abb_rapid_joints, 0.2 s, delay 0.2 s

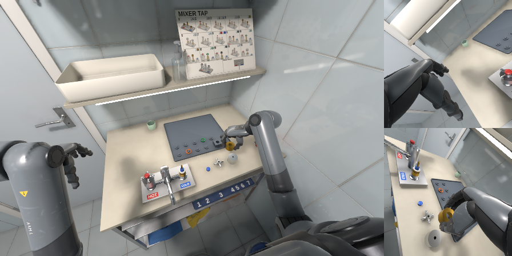R joints 7 21 14 114 49 -96 -37, 508 -319 154, 0 2 -100, 71 71 1, 34, tips 16 21 123, 26 70 124, 6 72 124, -13 42 57. L joints 11 8 2 138 7 -112 7, 468 266 272, 0 0 -100, -100 0 0, 96, tips 17 13 122, 29 -106 123, 6 -107 125, -18 -107 121. Torso joints 761. Base. Camera 130 -22 682, 71 -19 -68, -26 -96 0
T_ROB_R: MoveAbsJ [6.7,20.6,14.1,114.5,49.5,-96.0,-37.4], vmax, fine, tool0;
T_ROB_R: g_MoveTo 34.0;
T_ROB_R: Set_thumb [16.5,20.9,123.4];
T_ROB_R: Set_index [25.7,70.3,124.3];
T_ROB_R: Set_middle [5.6,72.3,124.3];
T_ROB_R: Set_ring [-13.5,42.3,56.9];
T_ROB_L: MoveAbsJ [10.6,7.8,1.7,138.4,6.6,-111.5,7.2], vmax, fine, tool0;
T_ROB_L: g_MoveTo 96.0;
T_ROB_L: Set_thumb [16.9,12.7,122.0];
T_ROB_L: Set_index [29.1,-106.0,123.5];
T_ROB_L: Set_middle [5.6,-106.9,124.6];
T_ROB_L: Set_ring [-18.0,-107.0,121.0];
Set_torso [761.1];
Set_base [0.0,0.0,0.0];

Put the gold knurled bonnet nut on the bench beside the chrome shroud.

T_ROB_R: MoveAbsJ [3.8,20.2,18.4,103.9,43.8,-83.6,-38.0], vmax, fine, tool0;
T_ROB_R: g_MoveTo 19.3;
T_ROB_R: Set_thumb [18.9,44.7,116.8];
T_ROB_R: Set_index [24.7,58.5,121.4];
T_ROB_R: Set_middle [5.6,61.5,120.5];
T_ROB_R: Set_ring [-13.3,41.5,57.3];
